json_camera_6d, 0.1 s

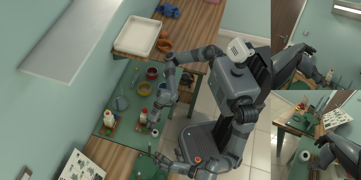R 121 221 1639, 3 61 79, -63 63 -46, 68, tips 17 5 124, 27 89 125, 6 89 124, -13 41 67. L 155 314 1280, -47 -47 74, 87 -11 49, 96, tips 17 13 122, 29 -106 124, 6 -107 125, -18 -107 121. Base. Camera 1564, -3 -58 -81
{"right": {"position": [0.121, 0.221, 1.639], "rotation": [0.777, 0.482, -0.404, -0.628, 0.629, -0.457], "gripper": 0.068, "thumb": [0.017, 0.005, 0.124], "index": [0.027, 0.089, 0.125], "middle": [0.006, 0.089, 0.124], "ring": [-0.013, 0.041, 0.067]}, "left": {"position": [0.155, 0.314, 1.280], "rotation": [0.152, -0.874, -0.461, 0.868, -0.105, 0.485], "gripper": 0.096, "thumb": [0.017, 0.013, 0.122], "index": [0.029, -0.106, 0.124], "middle": [0.006, -0.107, 0.125], "ring": [-0.018, -0.107, 0.121]}, "base": [0.000, 0.000, 0.000]}

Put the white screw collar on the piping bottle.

{"right": {"position": [0.124, 0.232, 1.652], "rotation": [0.802, 0.468, -0.370, -0.597, 0.649, -0.471], "gripper": 0.069, "thumb": [0.017, 0.004, 0.124], "index": [0.028, 0.090, 0.125], "middle": [0.006, 0.089, 0.124], "ring": [-0.013, 0.041, 0.067]}, "left": {"position": [0.155, 0.314, 1.280], "rotation": [0.152, -0.874, -0.461, 0.868, -0.105, 0.485], "gripper": 0.096, "thumb": [0.017, 0.013, 0.122], "index": [0.029, -0.106, 0.124], "middle": [0.006, -0.107, 0.125], "ring": [-0.018, -0.107, 0.121]}, "base": [0.000, 0.000, 0.000]}
